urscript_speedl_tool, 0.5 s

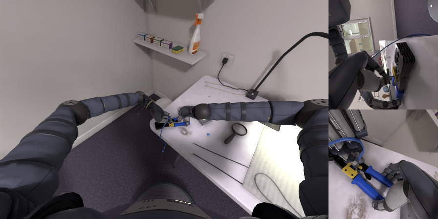R 121 562 396, 0 100 1, -33 -1 94, 65, tips 15 7 125, 21 87 125, 4 88 125, -13 88 122, -27 90 109. L 34 535 374, 85 53 8, -19 15 97, 0, tips 14 -41 124, 16 -53 125, 6 -45 64, -10 -43 56, -22 -42 51. Base. Head 2 50. Camera 1323, 0 76 65, 100 0 0

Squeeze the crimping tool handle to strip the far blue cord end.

speedl(in_tool([0.000, 0.000, 0.000, 0.00, 0.00, 0.00]), a=5) # right
rq_move(80) # right
set_thumb([0.000, -0.021, -0.002]) # right
set_index([0.000, 0.011, 0.000]) # right
set_middle([0.000, 0.006, 0.000]) # right
set_ring([0.000, -0.001, 0.000]) # right
set_little([0.000, -0.004, 0.000]) # right
speedl(in_tool([0.000, 0.000, 0.000, 0.00, 0.00, 0.00]), a=5) # left
rq_move(255) # left
set_thumb([0.000, 0.000, 0.000]) # left
set_index([0.000, 0.000, 0.000]) # left
set_middle([0.000, 0.000, 0.000]) # left
set_ring([0.000, 0.000, 0.000]) # left
set_little([0.000, 0.000, 0.000]) # left
set_base([0.000, 0.000, 0.000])
set_head([0.00, 0.00])
